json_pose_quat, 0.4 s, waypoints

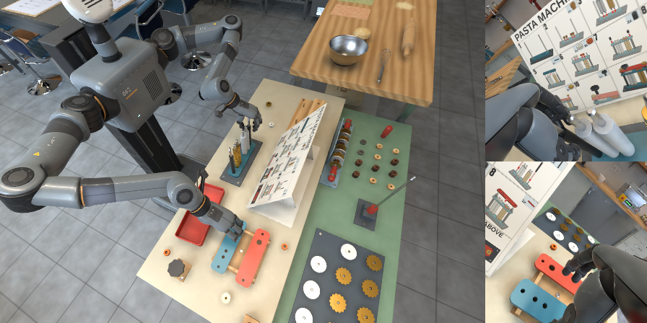R 624 -280 133, 0 -1 -100, 100 0 0, 70, tips 17 3 124, 28 90 125, 6 90 124, -16 90 121. L 516 123 145, 1 0 -100, -92 -40 -1, 27, tips 16 -25 124, 25 -69 125, 6 -69 124, -15 -69 121. Base. Camera 799 -430 857, -27 46 -85, 89 44 -5
{"right": {"position": [0.624, -0.280, 0.133], "rotation": [0.001, 0.709, 0.706, -0.004], "gripper": 0.070, "thumb": [0.017, 0.003, 0.124], "index": [0.028, 0.090, 0.125], "middle": [0.006, 0.090, 0.124], "ring": [-0.016, 0.090, 0.121]}, "left": {"position": [0.516, 0.123, 0.145], "rotation": [0.004, -0.837, 0.548, -0.006], "gripper": 0.027, "thumb": [0.016, -0.025, 0.124], "index": [0.025, -0.069, 0.125], "middle": [0.006, -0.069, 0.124], "ring": [-0.015, -0.069, 0.121]}, "base": [0.000, 0.000, 0.000]}

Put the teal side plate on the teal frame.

{"right": {"position": [0.629, -0.288, 0.112], "rotation": [-0.002, 0.707, 0.707, -0.002], "thumb": [0.017, 0.004, 0.124], "ring": [-0.017, 0.091, 0.121]}, "left": {"position": [0.516, 0.123, 0.168], "gripper": 0.028, "index": [0.026, -0.069, 0.125]}}
